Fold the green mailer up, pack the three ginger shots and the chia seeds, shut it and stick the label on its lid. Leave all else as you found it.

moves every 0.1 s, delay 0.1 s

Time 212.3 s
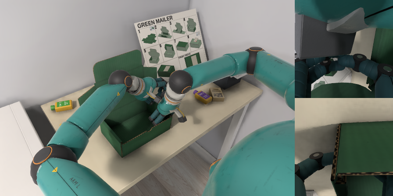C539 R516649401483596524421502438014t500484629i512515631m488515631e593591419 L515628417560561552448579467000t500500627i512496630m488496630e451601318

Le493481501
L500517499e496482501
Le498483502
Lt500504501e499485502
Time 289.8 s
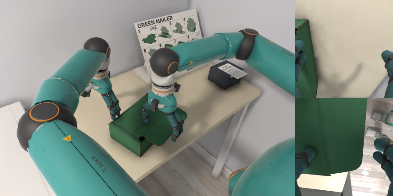C539 R512624372503600498580496440096t500443646i512556647m488556647e576571407 L459626398491598516421483559125t500572646i512429646m488429647e459567314

R501499530495500494500 Li500498500
R499501529498500496500
R500504518502500501500
R500506506505500506500e511497504
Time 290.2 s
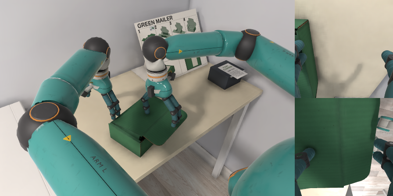C539 R513624383511599491579485441096t500443646i512556647m488556647e577572408 L459626398491598516421483559125t500572646i512429647m488429647e459567314

R501506500507500509500
R501507499508500509500
R501507499507501509500
R501507499507501509500 Li500497499
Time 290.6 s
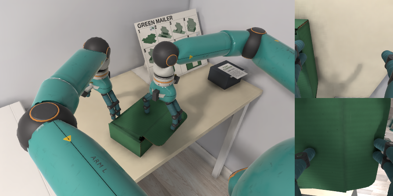C539 R513627384498600502580502440096t500443646i512556647m488556647e582571410 L459626398491598516421483559125t500572646i512429647m488429647e459568314

R501507499507500509500
R501507500507500509500
R500506501507500509500
R498506501507500510500
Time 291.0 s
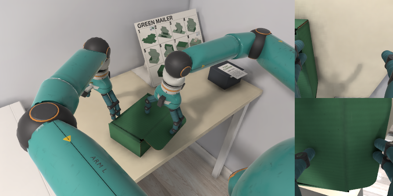C539 R513630384484598512578520441096t500443646i512556647m488557647e587572411 L459626398491598516421483559125t500572646i512429647m488429647e458568314

R497506502507500510500
R496506503507500509500i500499500m500499500
R493504506
R492502507502500503500i500498500m500498500
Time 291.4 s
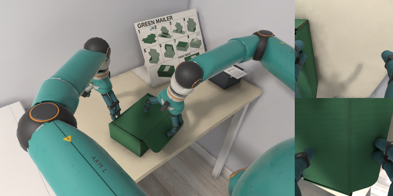C539 R512631385473594521575534443097t500443646i512558646m488557647e591574412 L459626398490598516421483559125t500572646i512429647m488429647e458568314

R498502502504500505500i500496500
R506503496506500507500m500495501
R510504493506500507500i500494501m500494501
R511504492505500507500i500496501
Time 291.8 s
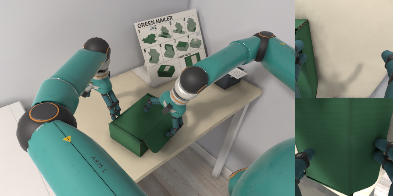C539 R512632384465590526572544446096t500443646i512556646m488557646e592575412 L459626398490598516421483558125t500572646i512429647m488429647e458568314

R512502492504500505500
R512501492503501503500
R509500493500501500500m500501500
R507499494497500496500i500501501m500502500e500493500
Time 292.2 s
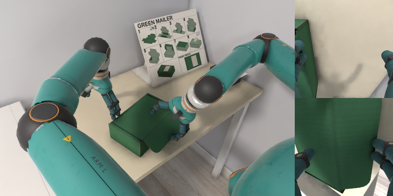C539 R517632381460586531569551448093t500443646i512553647m488554647e595577413 L459626398490598516421483558125t500572646i512429646m488429647e458568314

R504498497495500493500
R501497500494500492500i500502500
R500498500 Li500498500
R500499500498500498500
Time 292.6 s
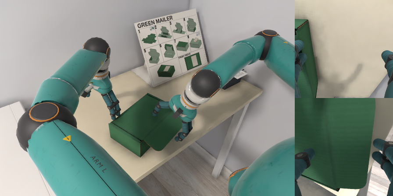C539 R519631380468592524573540445095t500443646i512555647m488555647e595574413 L459626398490598516421483558125t500572646i512429646m488429647e459567314

hold
R500500500500500500500
R499500500
R498502501503500503500
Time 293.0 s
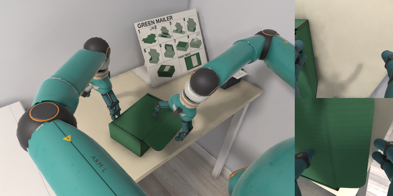C539 R519631379469592524573539444095t500443646i512556647m488555647e594574413 L459626398491598516421483558125t500572646i512429647m488429647e459567314

R496503503505500506500
R493501506504500505500 Li500498499
R490498508502500503500
R488496509501500502500
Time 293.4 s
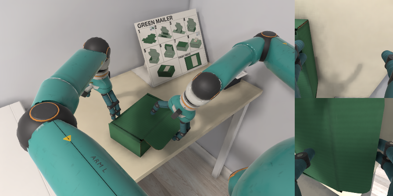C539 R517632381463589528571546446096t500443646i512556647m488556647e595575413 L459626398491598516421483558125t500572646i512429647m488429647e459567314

R488494510
R488492510499500499500m500499500
R486492511498500498500
R485491511496501495500i500496501m500496501
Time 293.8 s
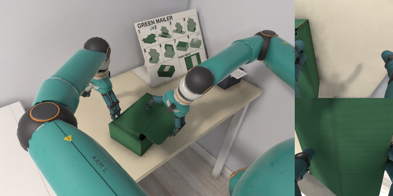C539 R512629385464589528571546446099t500443646i512559646m488559646e593574413 L459625398490598516421483559125t500572646i512430647m488429647e459567314

R486492510494501493500m500495501 Li500496499
R487494509493500492500i500495501m500494501
R488496510493500491500i500496500m500493501e485492496
R487498510492501490500i500497500m500494501 Li500494498
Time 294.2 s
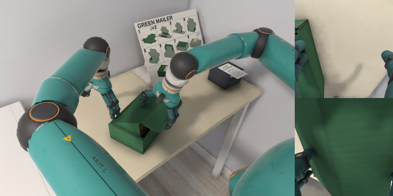C539 R508626388474594520576533443099t500442646i512557646m488560646e589572412 L459625398490598516421483558122t500572646i512432648m488431647e459567314

R487501510492501490500t500508501i500495501m500492502 Li500491498m500496499
R488504510492501490500t500515501i500492501m500488502 Li500488496m500493498
R488506510491501489500t500515501i500490501m500487502 Li500485495m500489497
R489509510490501487500 Li500481494m500485496
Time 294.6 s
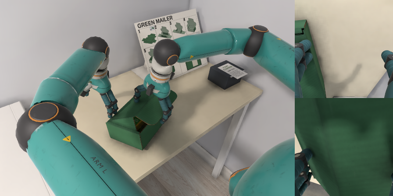C539 R503623391485598511579518441101t500440645i512557646m488560645e583569409 L458625398490598517421482558114t500572646i512440650m488440649e458567314

R491512509490501486500t500513502i500493502m500489503 Li500477492m500481494
R492513509489501485500t500511502i500495501m500491502 Li500472491m500476493
R493514508489501485500t500510502i500497501m500493502 Li500468489m500472491
R496512505491502488500t500512503 Li500465487m500468489
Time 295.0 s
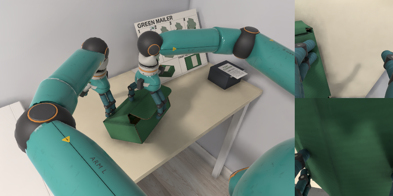C539 R500623393498600501581502441106t500435643i512556646m488560645e575569406 L457625398488598518421480557111t500572646i512443651m488444650e458567314

Ri500497501 L505506499i500473487m500474489
Li500476488m500477490
Lm500478490
Li500482491
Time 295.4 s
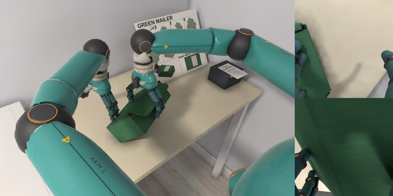C539 R499623394503600496581495442102t500438645i512555646m488560645e571570404 L457626398488598517421480558126t500572646i512425645m488429647e458568314

R500510501499503496500
R502509500500502499500 L506502499i500484492
R504508499501502501500 L505500500i500485492m500482491
R505506498502501503500 L505498500i500487493
R505505498502501504500 L503497500i500491495m500486493
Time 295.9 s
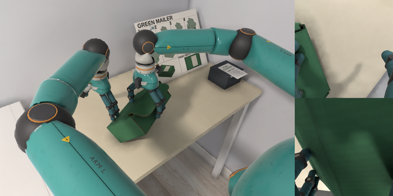C539 R500624394501600497581497442102t500439645i512555646m488560645e573570406 L457626398488598517421480558126t500572646i512423644m488426646e458567314

R508507496503501506500 L501495500i500495498m500489495
R511510495505501509500 L500493500i500500501m500494497
R513512494506501511500 L498491500i500511506m500503502
R512513494505502511500 L497490500i500514506m500513506
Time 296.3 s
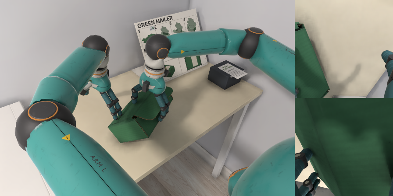C539 R503625392488599504581512443100t500440645i512554647m488558646e582571409 L458623398489598517421481558126t500572646i512413640m488413640e458566314

R512514494505501511500 L496491500i500512505m500514506
R512514495505501511500m500495502 L497492500i500507502m500511504
R512515495505501511500 L498495500
R511516495506501511500t500508501m500496501
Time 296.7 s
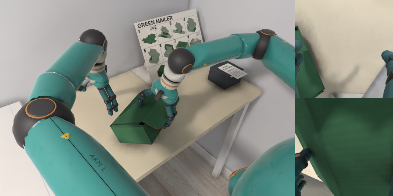C539 R508629390469594513576532444100t500439645i512554647m488558646e593574412 L457619398489598517421481558126t500572646i512427646m488426646e458564314

R510516496506500511500i500500501
R509515496505500510500t500508501
R507513497503500508500m500497501
R505510497502500507500t500507501i500498500m500497501e511507500
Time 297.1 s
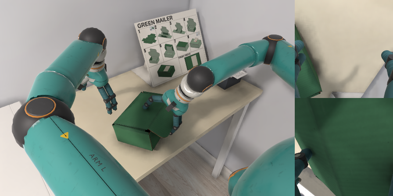C539 R511633388455587520570549448100t500439645i512554647m488558646e602579414 L456618398489598517421481558125t500572646i512429646m488428646e458564313

R504508498502500505500t500506501m500496501
R505508497503500505500t500507501i500498500
R504508498503500505500t500507500i500498500m500497500
R504508498502500505500t500505500i500499500
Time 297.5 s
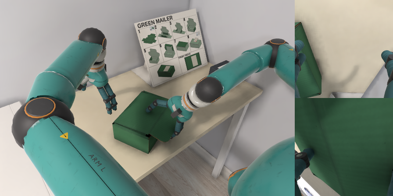C539 R513637387445580525564559451094t500443646i512553647m488554647e607582414 L456618398489598517421481558125t500572646i512429646m488428646e458564313

R503505498t500503500i500501500
Rt500502500m500501500
R501502500t500502500
Rt500499500i500504499m500503500
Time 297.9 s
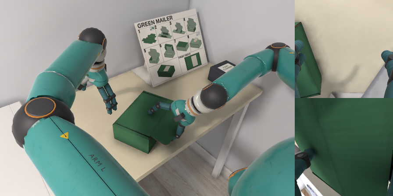C539 R514639387441576526561563452092t500444646i512552647m488553647e609585414 L456618398489598517421481558125t500572646i512429646m488428646e458564313

L502500498t500497499i500505500m500505500
L508499488502500497500t500489499i500513500m500513500
Ri500501500 L514498477503500494500i500512500m500513500
L517497472504500493500t500491500i500512500m500512500
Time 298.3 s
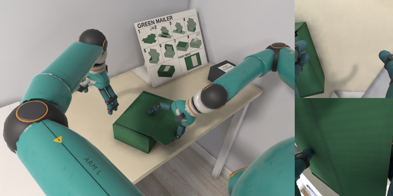C539 R514639387441577526561563452097t500442645i512556647m488555647e609585414 L459618394492598519420482558109t500564645i512438647m488438646e456564311

L518497472504501492500t500494500i500505500m500506500
Rt500502500 L519498472504501492500t500494500i500505500m500505500e481499470
L519498473504500492500t500496500i500501500m500501500e484499472
L520502475503500491500t500496502i500509501m500509501e486502473
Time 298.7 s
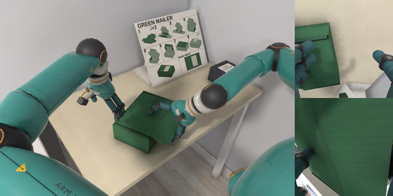C539 R514639387441577526561563452097t500442645i512556647m488555647e609585414 L468617382502597526419486557092t500556645i512446646m488446646e447564297

Rt500502500 L523506477504500491500t500501500i500502500m500502500
L524509480504500491500t500495500i500505500m500505500
L524512482504500491500t500482499i500512500m500512500
L520516486503501493500t500499500i500498500m500498500
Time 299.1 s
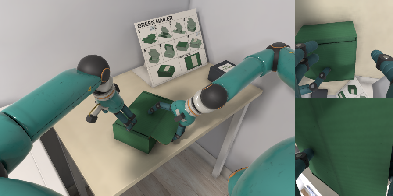C539 R514639387441577526561563452097t500442645i512556647m488555647e609585414 L477619374513594531418492556086t500554646i512450647m488450647e442565287

Rt500503501 L515518489502501495500
L508512494501500496500
L502504499t500504499
L500501500
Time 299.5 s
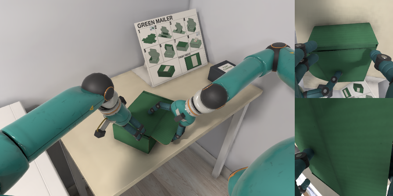C539 R514639387441577526561563452097t500442645i512556647m488555647e609585414 L484625370520591535417497556085t500552646i512450647m488450647e440570282

Rt500503500 Lm500499500
L500501500
L500506501
L500512502
Rt500504501 L500512501
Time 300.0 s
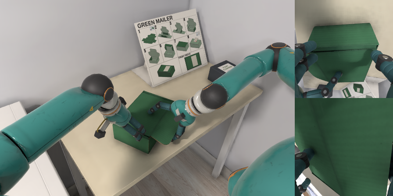C539 R514639387441577526561563452096t500442645i512556647m488555647e609585414 L484626370521591535417497556087t500553645i512449647m488448647e440570282

L500509500
L500507500
L500508500500501500500
L500508500
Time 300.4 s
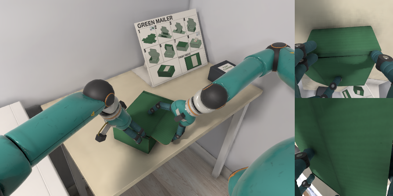C539 R514639387441577526561563452096t500443646i512556647m488555647e609585414 L484630370520591535417497556087t500553645i512449647m488448647e440572282

Rt500504500 L500508500
Lt500500501
hold
R500500500
R505497496501502499500
R511494493502504497500
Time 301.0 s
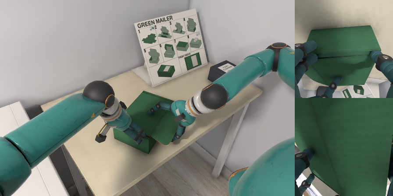C539 R514639387441577526561563452096t500443645i512556647m488555647e609585414 L484630370520591537418495557087t500553645i512449647m488448646e440572282

R512494491504506494500
R512494490505507491500t500499500
R512494490502506491500t500497500
R512494491499504493500
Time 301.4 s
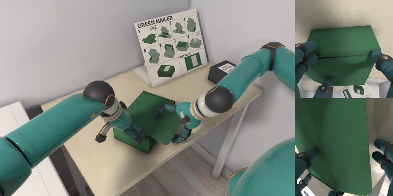C539 R520636383450579535562561450093t500446646i512556647m488555647e603584413 L484630370520591537418495557087t500553645i512449647m488448646e440572282

R512494491497502494500e495491501 L498508502498502500500
R511494491496502494500e495489501 L496508504498504500500
R503496492496503496500 L495508507498506499500
R494498494498503498500 L495508508498507499500
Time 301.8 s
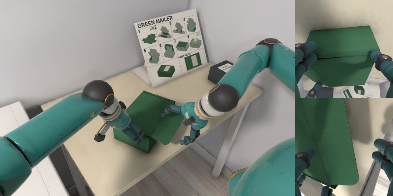C539 R526634378460585534565553445095t500443646i512556647m488555647e599581413 L483630371520591536419495559087t500552646i512449647m488447646e440573282

R491500495499504499500 L495508508498508499500
R491500495499504499500 L494508509498508498500
R491499495499504499500 L493507509497509498500
R491499496499504499500 L494507510497509499500e505503513
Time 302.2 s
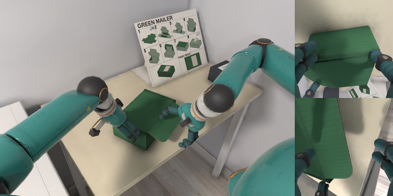C539 R523633376463586534563550441095t500443646i512556647m488555647e592581412 L481630373523591535425494566087t500553646i512449647m488448647e441574284

R491500496499504499500 L495507511498509499500e505503513
R491500495499504499500 L495507511498509499500
R490499495499504499500 L495506510497509499500
R491499495499504499500 L496505510498509498500
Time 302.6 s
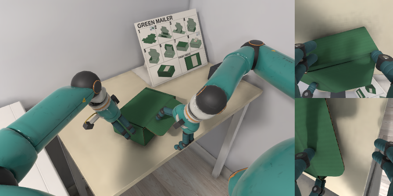C539 R520633374467587535560549437096t500443646i512556647m488555647e585582410 L478630378527591531434494574088t500554645i512449647m488448647e442575289

R492500495498504499500 L497506509498509498500
R491499495499504499500 L497506508498508499500
R491499495499504499500 L498506508498507499500t500503500
R492500495499503499500 L498506507498505499500
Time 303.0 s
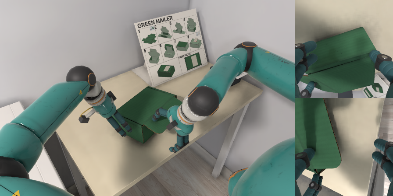C539 R516632371470588536557547432096t500443646i512556647m488555647e579582408 L476630381531591527443495582085t500551646i512449647m488448647e444576293

R495500497 L500506505498503499500t500504500
Lt500505500
R499501501
Lt500505501
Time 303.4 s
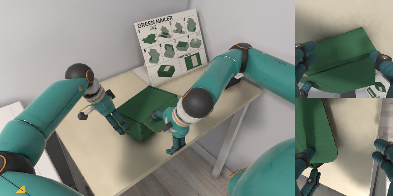C539 R514632369472589536555546430096t500442646i512556647m488555647e575582407 L475630383532591525448495585086t500551645i512449647m488448647e445577295

Lt500505501
Lt500506501
R499501502t500501500 Lt500506500
hold
R499501502
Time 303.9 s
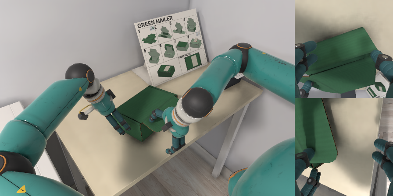C539 R513632369472589536555546430096t500443646i512556647m488555647e575582407 L475630383532591526448495585088t500553646i512449647m488448647e445577295

hold
R500501501
Lt500503500
R500501501499501500500 L501505500
L502505498t500502500
L503504497
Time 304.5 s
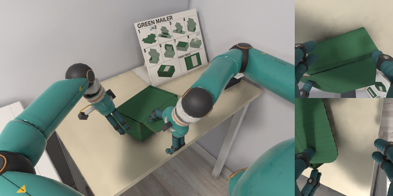C539 R513632369472589536554546430096t500443645i512556647m488555647e576583407 L475630383533591525448495585089t500554646i512449647m488448647e445577295

L503504497
L503503497t500500499
L503502497
R501500501501499501500 L503499498
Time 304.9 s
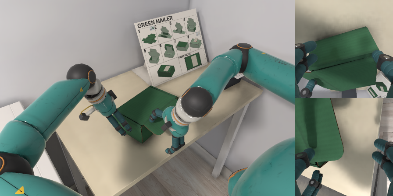C539 R513632369472589536554545429095t500443645i512556647m488555647e576583407 L477630382533591525448495585089t500555645i512449647m488448647e445577294

R502500503503497502500 L502494499t500501500
R504500504504496503500 L501490499
R504499504504495504500 L501487499t500499501
R504499504504495504500 L502490499500499500500
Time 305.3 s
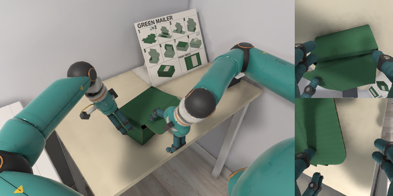C539 R514632370469588537555548432095t500443645i512556647m488555647e578582408 L477629381533591524448496585089t500555645i512449647m488448647e444575294

R505499505505496504500e510496503 L503495500500496500500
R504499504505496504500e510497504 L504499501500494500500
R504499504504496504500e510498503 L504500501500493500500
R505500504504496503500 L504501500500493500500
